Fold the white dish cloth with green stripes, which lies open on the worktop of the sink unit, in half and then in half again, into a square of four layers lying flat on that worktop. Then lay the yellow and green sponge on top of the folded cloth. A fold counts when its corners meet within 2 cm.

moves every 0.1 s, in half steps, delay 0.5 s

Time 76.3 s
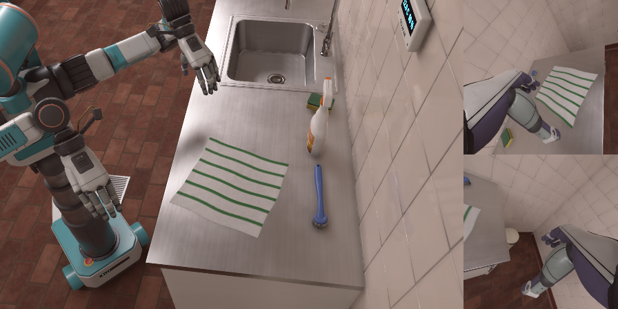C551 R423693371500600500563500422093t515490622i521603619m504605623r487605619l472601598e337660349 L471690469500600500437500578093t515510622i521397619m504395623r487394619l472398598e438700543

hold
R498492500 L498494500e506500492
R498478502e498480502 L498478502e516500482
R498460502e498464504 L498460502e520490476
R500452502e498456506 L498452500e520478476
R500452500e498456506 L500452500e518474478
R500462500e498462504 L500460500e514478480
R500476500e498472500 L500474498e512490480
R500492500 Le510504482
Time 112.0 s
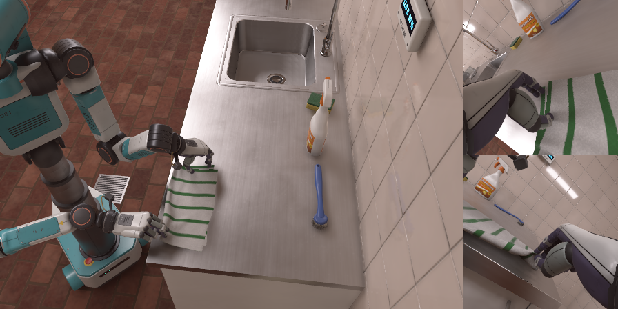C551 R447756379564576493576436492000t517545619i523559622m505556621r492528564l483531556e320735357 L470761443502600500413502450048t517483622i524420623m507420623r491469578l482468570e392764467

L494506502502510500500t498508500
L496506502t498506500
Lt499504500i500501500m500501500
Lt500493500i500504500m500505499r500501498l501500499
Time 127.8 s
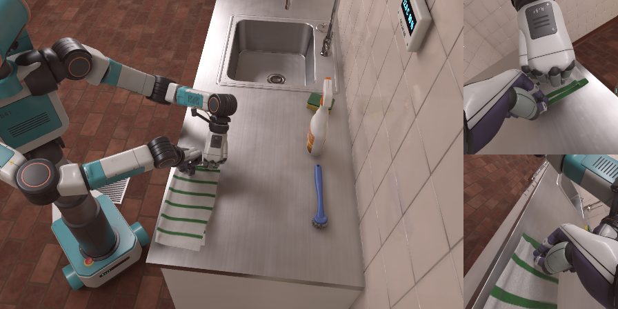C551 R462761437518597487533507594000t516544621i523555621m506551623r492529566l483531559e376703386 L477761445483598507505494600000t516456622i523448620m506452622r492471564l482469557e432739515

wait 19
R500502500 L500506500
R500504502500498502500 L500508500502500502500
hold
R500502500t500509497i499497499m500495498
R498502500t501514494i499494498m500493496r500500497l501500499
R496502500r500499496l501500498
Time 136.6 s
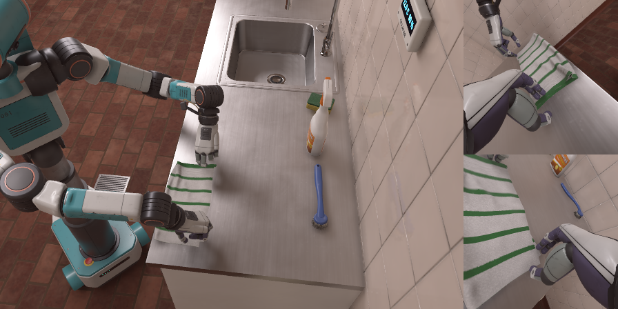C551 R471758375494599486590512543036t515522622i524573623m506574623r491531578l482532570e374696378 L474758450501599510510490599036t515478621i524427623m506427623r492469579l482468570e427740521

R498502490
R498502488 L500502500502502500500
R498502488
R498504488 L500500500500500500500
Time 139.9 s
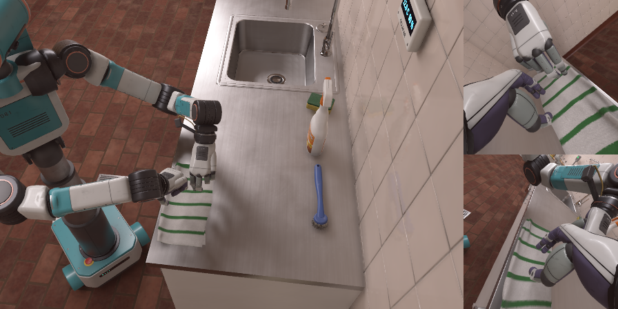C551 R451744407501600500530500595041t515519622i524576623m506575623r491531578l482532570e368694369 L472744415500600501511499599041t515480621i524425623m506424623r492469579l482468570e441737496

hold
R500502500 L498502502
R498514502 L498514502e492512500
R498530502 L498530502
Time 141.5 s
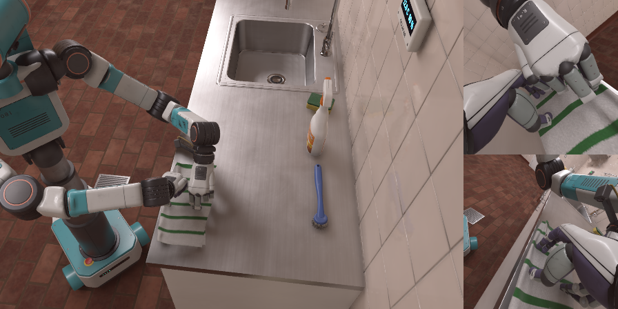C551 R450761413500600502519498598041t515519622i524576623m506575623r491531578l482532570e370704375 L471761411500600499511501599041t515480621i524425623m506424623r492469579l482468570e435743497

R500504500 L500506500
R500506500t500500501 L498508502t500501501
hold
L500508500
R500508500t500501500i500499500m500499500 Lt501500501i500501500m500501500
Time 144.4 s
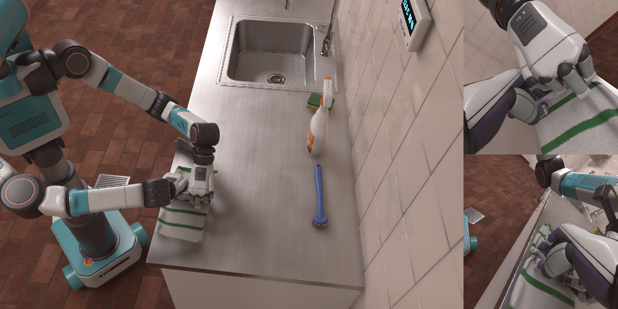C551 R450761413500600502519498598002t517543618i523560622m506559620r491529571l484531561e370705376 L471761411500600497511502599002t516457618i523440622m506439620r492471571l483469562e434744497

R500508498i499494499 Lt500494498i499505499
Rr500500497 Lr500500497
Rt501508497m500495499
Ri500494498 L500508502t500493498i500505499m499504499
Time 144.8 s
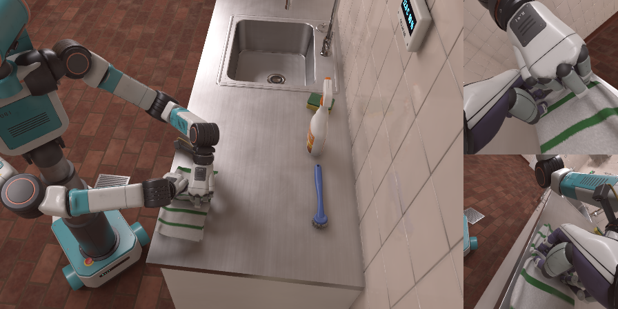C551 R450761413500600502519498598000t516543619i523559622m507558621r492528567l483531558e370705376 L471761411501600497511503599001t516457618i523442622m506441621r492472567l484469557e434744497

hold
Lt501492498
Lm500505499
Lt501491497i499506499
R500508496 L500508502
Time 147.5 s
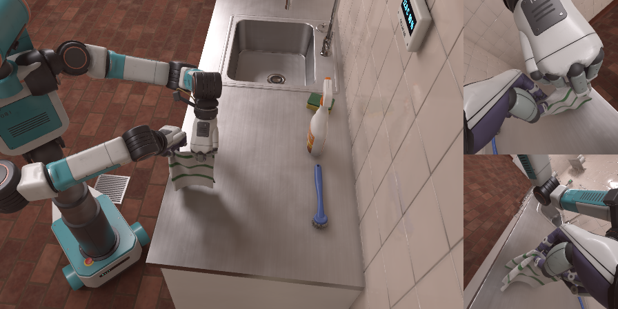C551 R454723427515599507528489595000t516543619i524557622m506556622r492528565l483530556e369683368 L475723425501599516510484598000t516457620i524443622m506442622r492472565l483469556e454714504

hold
hold
hold
hold
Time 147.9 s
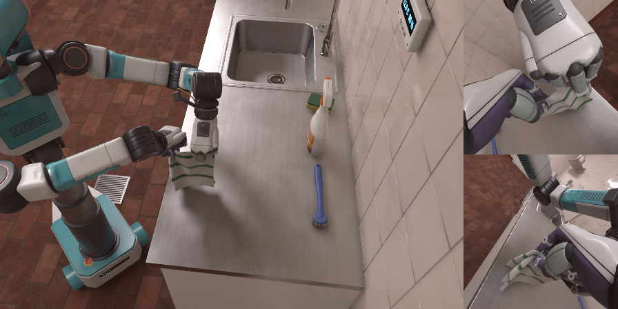C551 R454723427515599507528488595000t516543619i524557622m506556622r492528565l483530556e369683369 L475723425501599516510484598000t516457620i524443622m506442622r492472565l483469556e454714504

hold
hold
hold
hold
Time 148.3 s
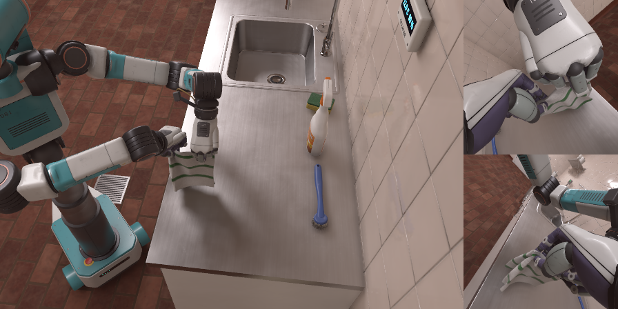C551 R454723427515599507528488595000t516543619i524557622m506556622r492528565l483530556e369683369 L475723425501599516510484598000t516457620i524443622m506442622r492472565l483469556e454714504

hold
hold
hold
hold
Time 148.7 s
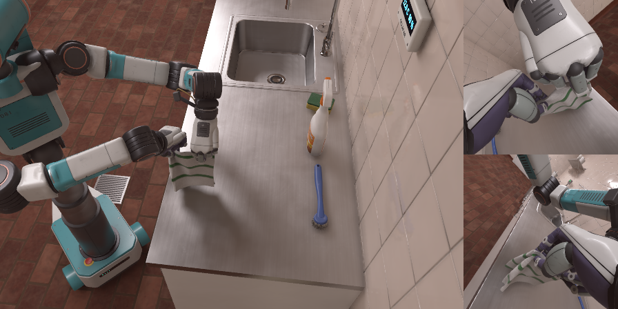C551 R454723427515599507528488595000t516543619i524557622m506556622r492528565l483530556e369683369 L475723425501599516510484598000t516457620i524443622m506442622r492472565l483469556e454714504

R498502490508500496500 L498502488512500498500e512484482
R496504478516498492500 L496504476524500498500e522470462
R494508466522498490500e472538470 L496506466530500496500e523470444
R494510464526500488500e468544470 L494510462532500496500e521470432
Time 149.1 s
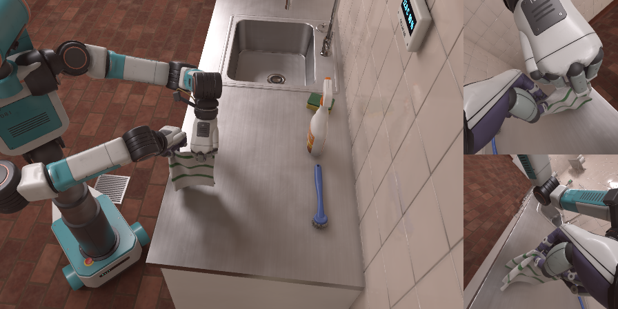C551 R454723427515599507528488595000t516543619i524557622m506556622r492528565l483530556e369683369 L475723425501599516510484598000t516457620i524443622m506442622r492472565l483469556e454714504

R492520460526500486500 L491518456534500496500e517472424
R489528452524498486500 L491526450532500496500e513472422
R491540446520498490500 L493540444528500496500e507478428
R495546446518500492500 L495546444524500496500m499506498e503478432
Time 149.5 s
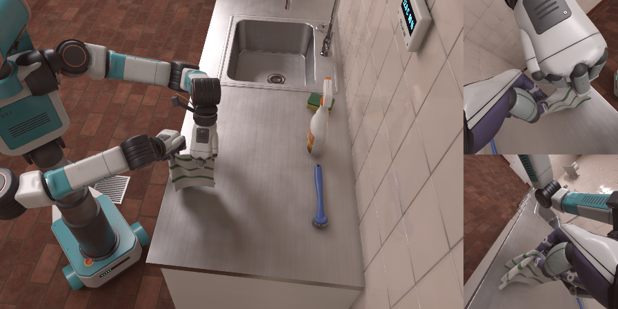C551 R454724423520596518526477594000t516543619i524557622m506556622r492528565l483530556e366688364 L475724421503595531510469595000t516458620i524443622m506442622r492472565l483469556e457709496

R495550448514500492500 L495550450518500498500e501480440
R493550452510500492500 L493550452514500498500e495490442
R493552450508500494500 L493552448512500498500m500506497
R493552444506500496500 L491552442512502498500
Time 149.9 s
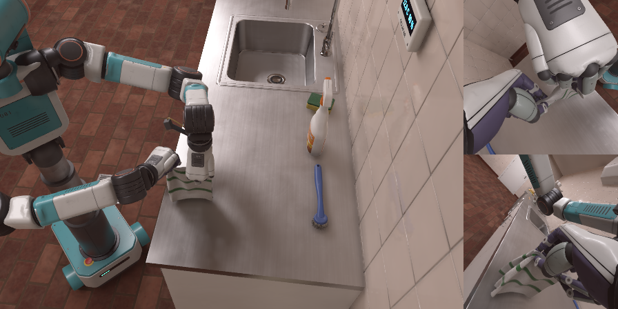C551 R452730413529589534523459588000t516543619i524557622m506556622r492528565l483530556e357701360 L473730410505585553509447584000t516458620i524443622m506442622r492472565l483469556e460704479

R493552444506500496500 L491552444512502498500
R493548446508500496500 L493548446510500498500
R493546446506500498500 L493546446508500498500
R495540446504500498500 L493540446506500498500
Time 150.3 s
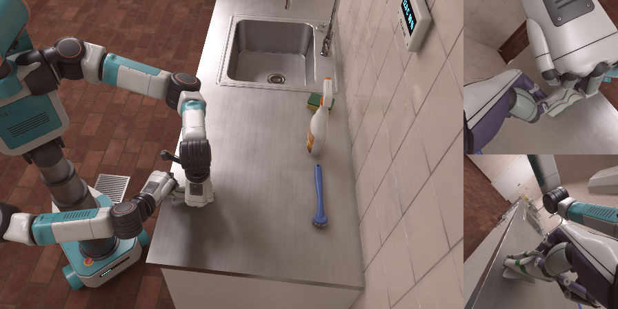C551 R452740403534584542520450584000t516543619i524557622m506556622r492528565l483530556e354711361 L473740400506577563508437577000t516458620i524443622m506443622r492472565l483469556e459702466

R493528456 L493528454
R496518468 L494518466
R498508482e514486504 L498508484
hold
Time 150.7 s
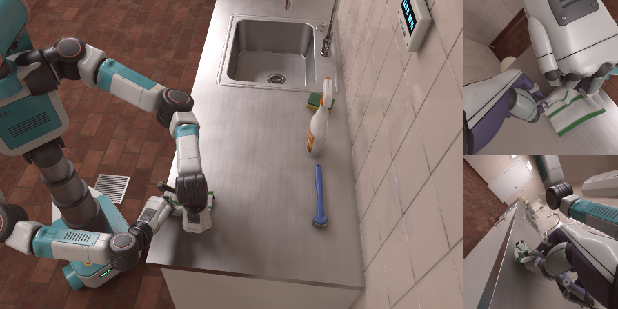C551 R450751390536581547519445581000t516543619i524557622m506556622r492528565l483530556e355715364 L471751388507572570508430571000t516458620i524443622m506443622r492472565l483469556e453704450

L500500500
hold
hold
hold
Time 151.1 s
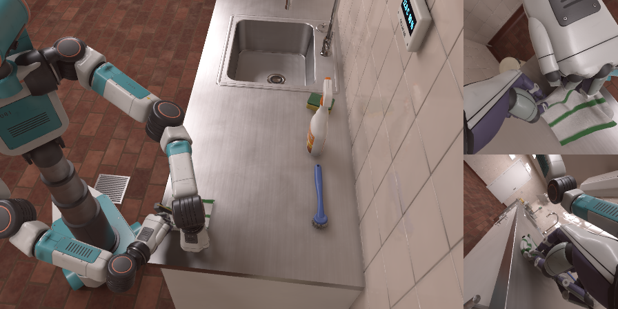C551 R449756383536580548518444581000t516543619i524557622m506556622r492528565l483530556e359714367 L470756381507570571507429570000t516458620i524444622m506443622r492472565l483469556e448704441

R498498488500504498500 L498498488
R496498476500506496500 L496498476
R496498468500508496500 L494496468
R496498468500508498500 L496498468500502500500
R496498472498508498500 L498498470
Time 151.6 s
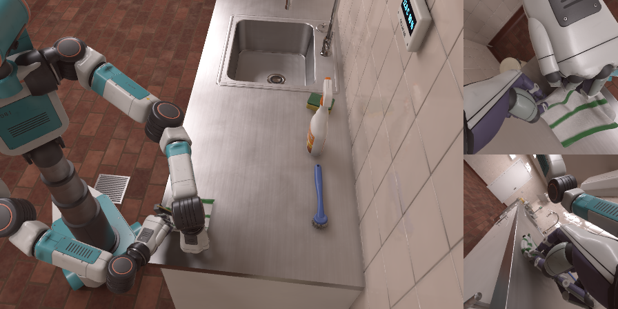C551 R449756383536580547518444581000t516543619i524557622m506556622r492528565l483530556e358713367 L470756380508571570507429570000t516458620i524444622m506443622r492472565l483469556e448704441

R496498474498506498500 L496498474
R496498482500504498500 L496498484500500500500
hold
R500500504 L500498502
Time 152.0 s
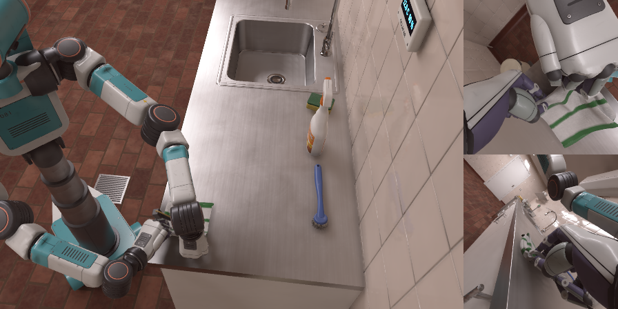C551 R449756377540580545521444580000t516543619i524557622m506556622r492528565l483530556e356714364 L470756375507571570507429570000t516458620i524444622m506443622r492472565l483469556e444702433

R498498508 L498498506
R496498504
L498498498
L498498496
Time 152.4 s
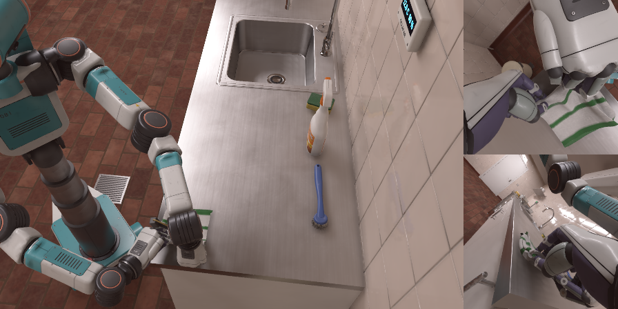C551 R448756372543579543523444579000t516543619i524557622m506556622r492528565l483530556e355714363 L469756370508570571508429570000t516458620i524444622m506443622r492472565l483469556e441700427

hold
hold
hold
R498498500 L500498500
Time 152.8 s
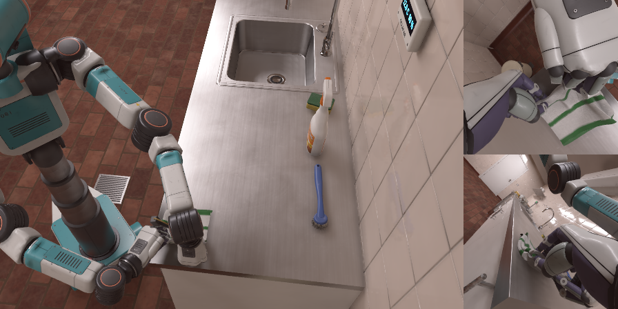C551 R448756373543579543523444579000t516543619i524557622m506556622r492528565l483530556e354714363 L469756371508571570508429570000t516458620i524444622m506443622r492472565l483469556e441701429

L498496502
L502498504
R502500502
R500498502
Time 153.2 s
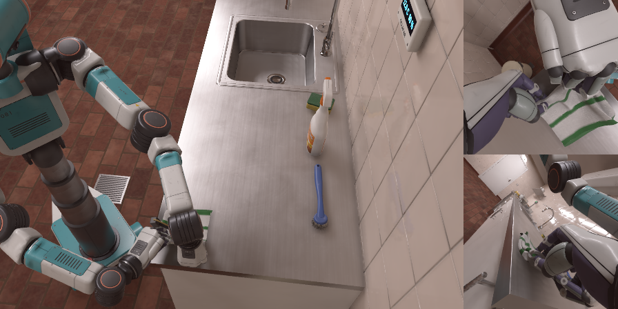C551 R449756373543579543523444579000t516543619i524557622m506556622r492528565l483530556e355714363 L470756370508571570508429570000t516458620i524444622m506443622r492472565l483469556e441700428

hold
hold
R500500500
L498498502
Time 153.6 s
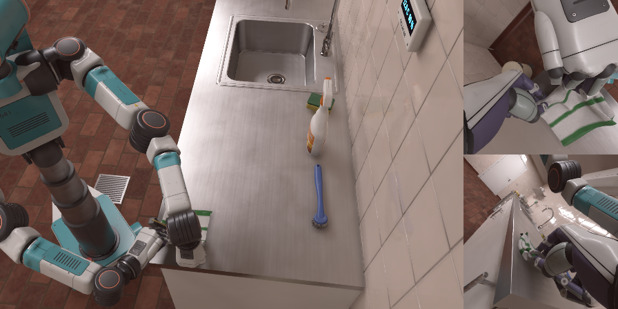C551 R449756373543579543523444579000t516543619i524557622m506556622r492528565l483530556e355714363 L469756370508571570508429570000t516458620i524444622m506443622r492472565l483469556e440700428

hold
hold
L500502498
L498500496
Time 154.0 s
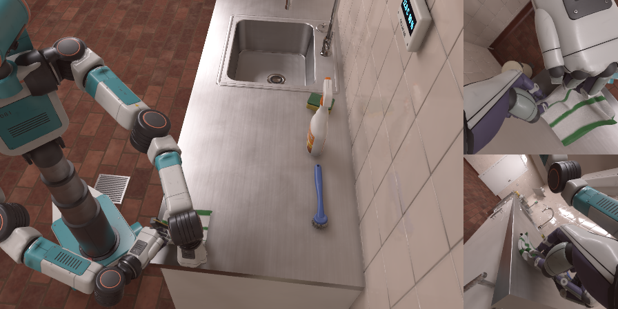C551 R449756373543579543523444579000t516543619i524557622m506556622r492528565l483530556e355714363 L470756370508571570508429570000t516458620i524444622m506443622r492472565l483469556e441700428

hold
hold
hold
Rt500506497i499496499m500497498l500500501 Lt500491497i499505499m500505498r500499499l500500502
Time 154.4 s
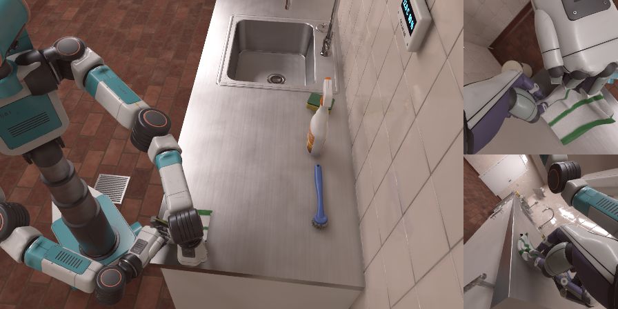C551 R449756373543579543523444579000t516543619i524557622m506556622r492528565l483530556e355714363 L470756371507571570508429570000t516458620i524444622m506443622r492472565l483469556e441701429

Rt500497500i499502500m500503499r500500503l500501504 Lt500500499i499498500m500498499r500500503l500499504
Rt499486502i500509501m500511501r500501506l500501511 Lt499512501i500490501m500490500r499498510l500499507
Rt499482503i500512501m500513502r499503512l499501513 Lt499517502i500487501m500488501r499499508l499499512
Rl499501509 Lm500490501
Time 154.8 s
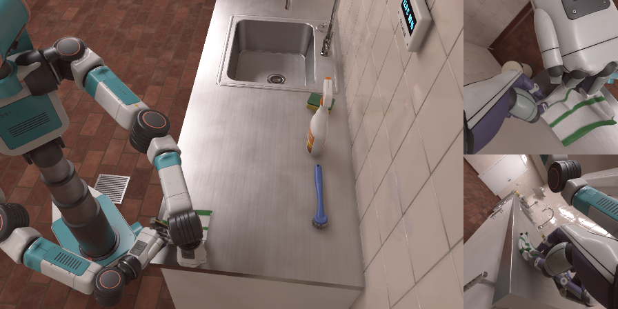C551 R448756373543579543523444579000t516543619i524557622m506556622r492528565l483530556e355714363 L469756370508571570508429570000t516458620i524444622m506443622r492472565l483469556e440700428

Rl500501505 Lr500499503
Lr500499503l500499504
Rl500501502 Ll501499502
R494492498498502498500t500498500i500502500m500502500 L502490496t500502500i500498500m500498500
R484478488496506496500t500497500i500503500m500503500 L506470484t500504500i500496500m500496500l501500501
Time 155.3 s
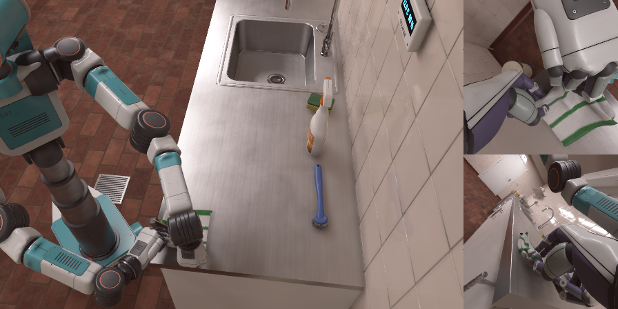C551 R448756372543579543524444579023t515530621i524567623m506567623r491530575l482531567e355714363 L469756370508571570508429570022t515470622i524433623m506433623r491470574l482468566e440700428

R474464480496512498500e429502447 L508452476496496500500t500503500i500497500m500498500
R470458484494518504500t500497500i500502500m500502500e421492443 L512442484486488500500t500505500i500496500m500496500
R474454492492522510500i500502500m500502500e425482447 L518444496480486500500t500502500i500498500m500498500
R480448498492522512500e437470455 L522450506482486500500t500504500i500496500m500496500
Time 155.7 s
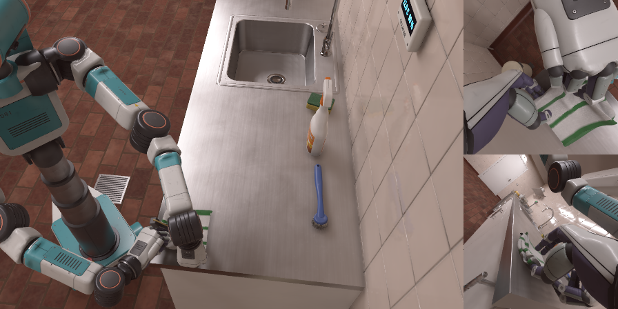C551 R448756373543579543524444579030t515525622i524570623m506570623r491532578l482532570e353714362 L469756370508571570508429570030t515475622i524430623m506430623r491469578l482468570e440700427

R480452498494520512500t500499500m500502500 L514466504488490502500
R480462496494516510500t500499500i500501500 L504482500
R488474498496510506500
R496486500
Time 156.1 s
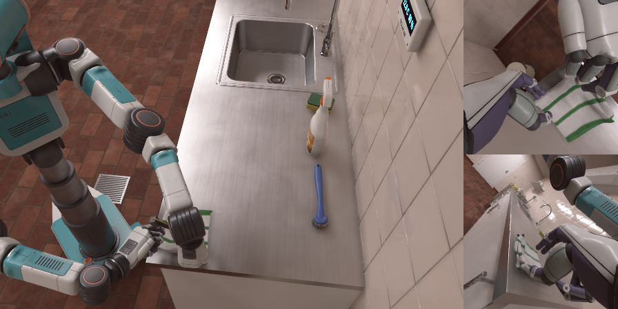C551 R443748369546582535533448579036t515522622i524573623m506573623r491532578l482532570e338713350 L472746366504575566504434575039t515479622i524426623m506425623r491469578l482468570e441694427

hold
R498500500500500500500
hold
hold
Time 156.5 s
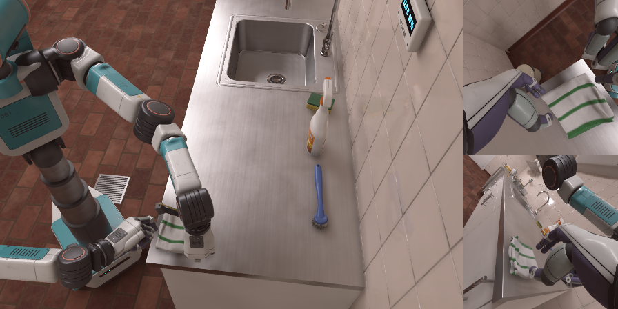C551 R439739368544587524548455576039t515521622i524575623m506575623r491532578l482532570e330706344 L474740366499580560500440580044t515482622i524422623m506422623r491469578l482468570e444693430

R506502512496496504500i500499500m500499500 L512500522494496496500
R512506524492490510500t500501500m500498500 L525498548490490492500
R520508538488484514500t501504499m500497499l501500500 L537498574486486492500e557524605
R523514546486482518500t501509499i500497500m500495499r500499497l501500498 L543496585484484490500
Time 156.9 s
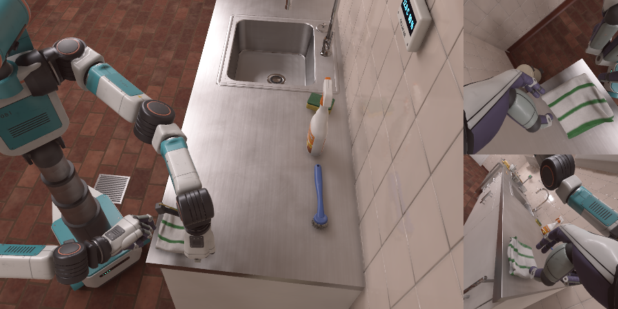C551 R439739368543587523549456575040t515520622i524575623m506575623r491532578l482532570e329706344 L474740366499580560500440580045t515482622i524422623m506422623r491469578l482468570e444693430

R523514546486480520500t500501500i500498500m500499500r500500499l500500501 L545496591482482488500
R525516550484478522500t500502500m500498500r500500499l500500501 L545498595480480488500t500501500i500499500m500499500
R527516552484478522500t500498500m500500501r500500501 L547498599480480488500
R525516550484478520500t500501500m500499500 L549496599480482488500
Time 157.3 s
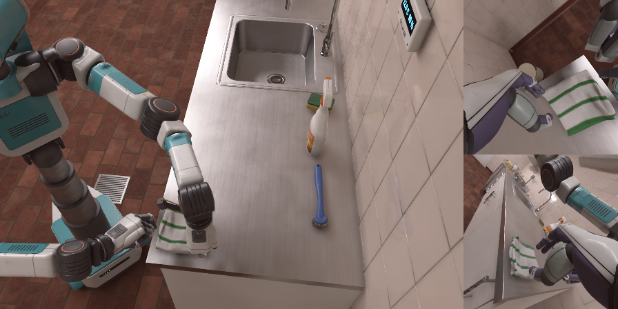C551 R441740371538590522547461579038t515521622i524574623m506574623r491532578l482532570e335703346 L477740373500583556494444583045t515482622i524422623m506422623r491469578l482468570e452697444

R519518542482478520500t500506499i500497500m500497499r500499498l501500499e573472557 L547496595482482488500
R516520536484480518500t500500501i500498500m500499499r500500499l501501501 L547496595482480488500t500501500
R514534536486488512500t500502500i500499500m500498500l501500500 L547498597480480488500
R510550536490496506500t500497501m500501501l500500501 L547498597480480488500
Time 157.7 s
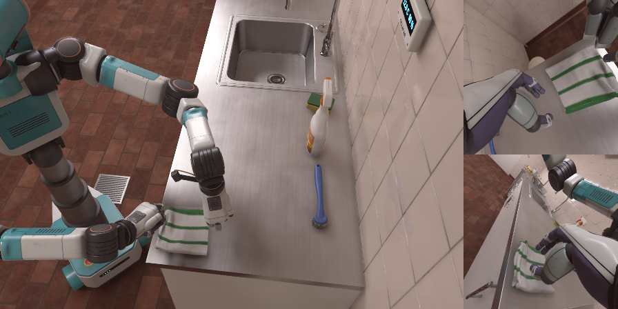C551 R445744381520597516538477589032t515525622i524572623m506571623r491532578l481532570e352698354 L487740392501590544478457588045t515483622i524422623m506422623r491469578l482468570e460702473

R504548526492500502500l500500501 L545498597482480488500
R502536514m500501500 L545498595482480488500i500499500m500499500
R500524506498500500500 L547498595480482488500
R500516502 L547498597480482486500
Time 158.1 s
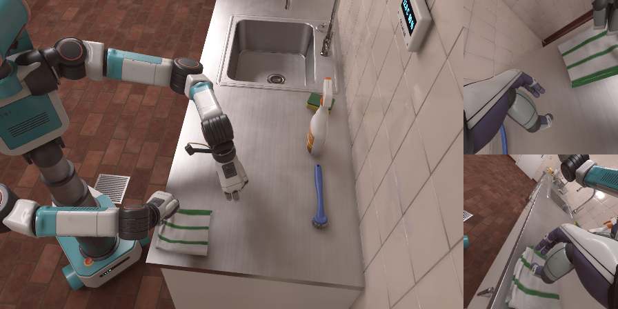C551 R449748389504600507526492596027t515527622i524570623m506569622r491531578l482532570e366695366 L498739413504595530462473589047t515483622i524422623m506421623r491469578l482468570e459700499

R498512500 L547496597480480486500
R498508500 L545498595480480488500t500501500
L547500595480480488500e465436548
R500498500i500499500 L547500597480480486500e466448538
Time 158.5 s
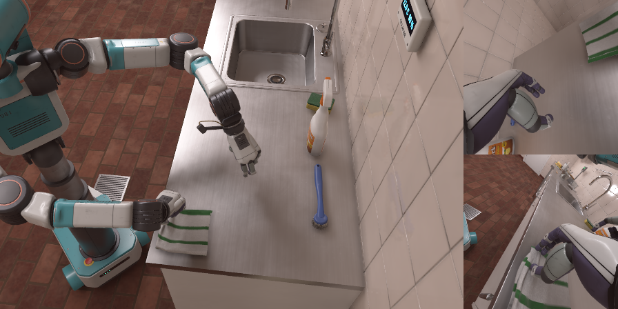C551 R450758394502600502526497597030t515526622i524571623m506570623r491532578l481532570e368699370 L509739434510598517447490584047t515484622i524421623m506421623r491469578l482468570e453691521

R500484498e500486494 L547498597480480486500
R498464496 L545498595482482488500i500499500m500499500
R496440490 L547498595482482486500
R490428482500504500500t500499500i500501500m500501500 L545500595480480486500
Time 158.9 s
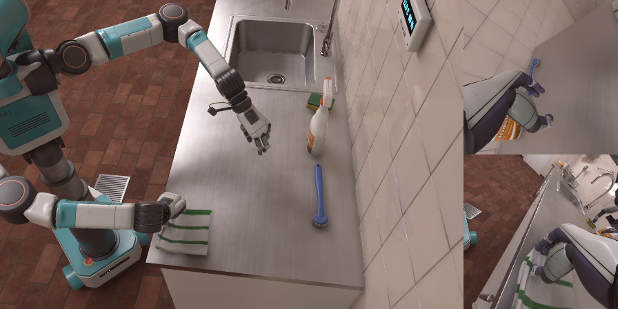C551 R450760394502600502526498597030t515526622i524570623m506570623r491532578l481532570e368700370 L519739454517598504435508576048t515484622i524421623m506421623r491469578l482468570e445676535

R486436474502514496500 L545500595480480488500e492476500
R482452468506526492500t500498500i500502500m500502500 L547500597480480488500t500501500e506472486
R475458460510532490500t500499500m500501500 L547498595482482486500e510488486
R471460454510534490500t500499500m500501500e425484437 L547498595482482486500e508510492
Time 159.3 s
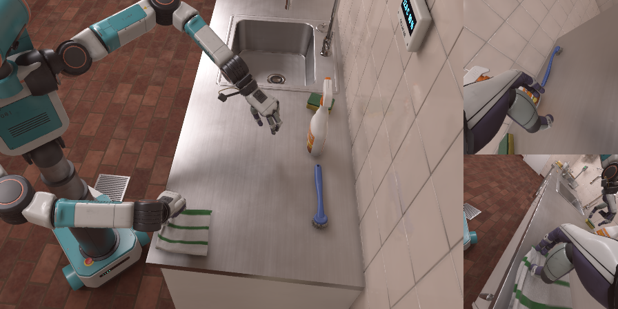C551 R450755393502600502526498597029t515525622i524570623m506570623r491532578l481532570e367695368 L530739475527596493427525563049t515484622i524420623m507420623r491469578l482468570e440667541

R471460454510534490500t500499500i500501500 L547498597480480486500
R471458454508534490500t500498500i500501500m500501500 L547500593480480486500i500499500m500499500
R469458450508534490500i500501500m500501500 L539502579480478486500
R469460448510534490500i500501500m500501500 L531506566480478486500
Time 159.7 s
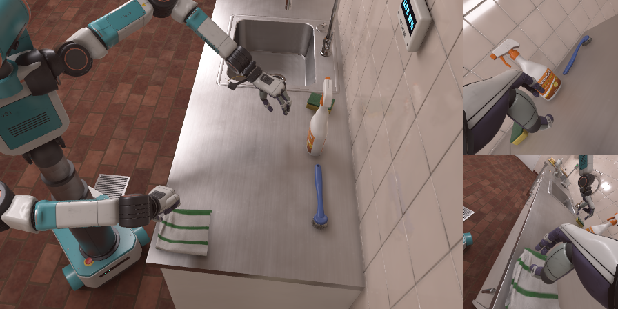C551 R447742388507600504538494592032t515524622i524571623m506571623r491532578l481532570e356691356 L541739496538591484422541547050t515485622i524420623m507420623r491469578l482468570e440663539

R469462446508534494500m500501500e432476469 L531518562482480486500
R471464446506534498500t500499500i500501500m500501500e438468475 L533532564484482488500
R473468446506534500500e444470481 L525536548488486490500
R471470442506534500500i500501500m500501500e448472485 L512530528490488492500
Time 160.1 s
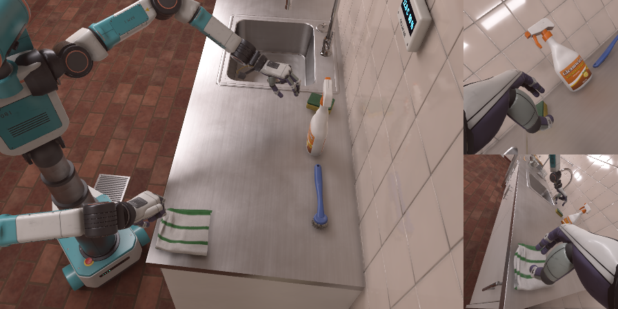C551 R441733378516598507560485579035t515523622i524572623m506572623r491532578l481532570e339687344 L551739516549584476421554529051t514485622i524420623m507419623r491469578l482468570e442669538

R469468440506536498500 L504514512
R469470440504536500500t500499500m500501500 L500506502
R471468442504534500500
R473468442506534500500i500501500
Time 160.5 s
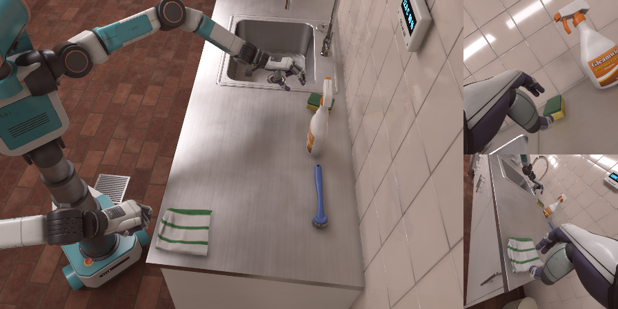C551 R435725366522597507577478560037t515522622i524573623m506573623r491532578l481532570e325682339 L558743529560575473424564510051t514485622i524419623m507419623r491469578l482468570e445681536

R473472444506534500500e460464499 Le498500500
R475472448504530500500
R479476460502524500500
R486484472502518500500
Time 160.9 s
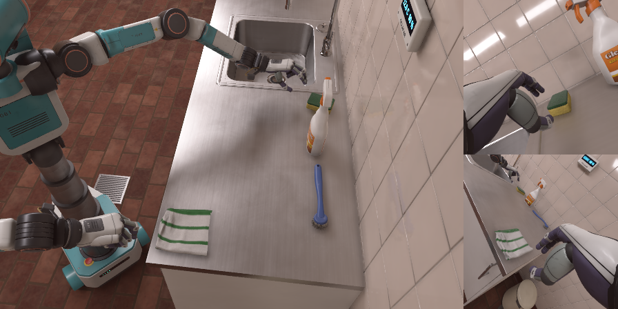C551 R429719353524597505590476536038t515521622i524574623m506574623r491532578l481532570e314675336 L559746531563573473425566504051t514485622i524419623m507419623r491469578l482468570e446684535

R492492486
R496498496500504500500
hold
R500498500
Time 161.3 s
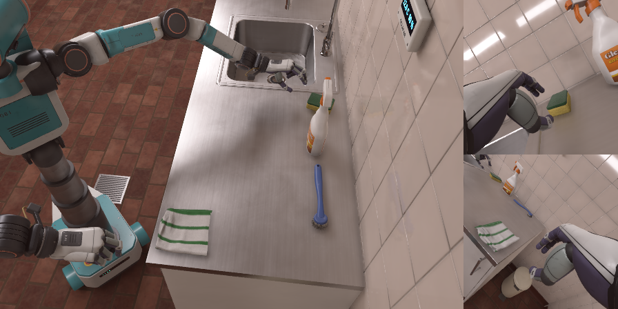C551 R423713341526597503596474513039t515521622i524575623m507575623r491532578l481532570e306669336 L559746531563573473425566504051t514485622i524419623m507419623r491469578l482468570e446684535

hold
hold
L500498500
R500496500e500504500 L500496500e498500502
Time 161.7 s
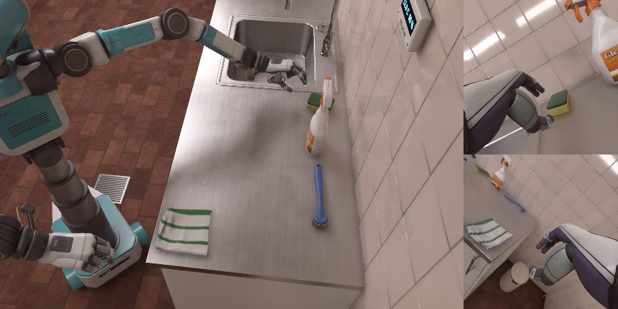C551 R422711338526597502596474506039t515521622i524575623m507575623r491532578l481532570e305668336 L559746531563573473425566504051t514485622i524419623m507419623r491469578l482468570e446684535

Re500510500 Le498500506
Re500516500 Le496502506
Re500520500 Le496502506
Re500520498 Le494504504
R498498502e500518498 Le496506504
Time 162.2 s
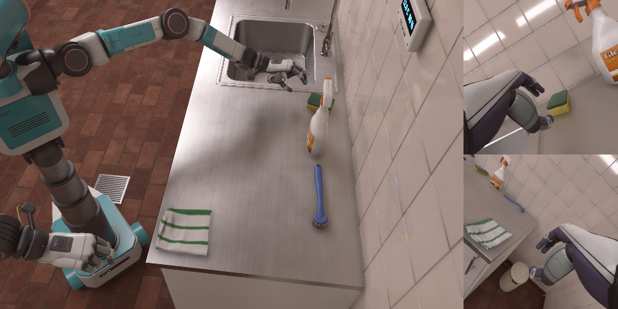C551 R422711338526597502596474506039t515521622i524575623m507575623r491532578l481532570e305668336 L559746531563573473425566504051t514485622i524419623m507419623r491469578l482468570e446684535

Re500518498 L498500502e496506502
R500500500e500514500 Le498506502
R500502500e502506500 L500500500
Re500502500
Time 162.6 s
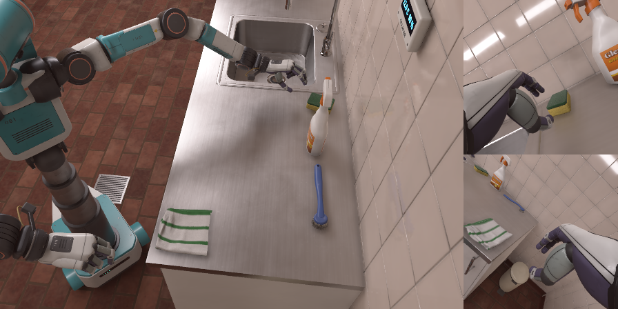C551 R422711338526597502596474506039t515521622i524575623m507575623r491532578l481532570e305672336 L559746531563573473425566505051t514485622i524419623m507419623r491469578l482468570e445685536

hold
hold
hold
L516514492
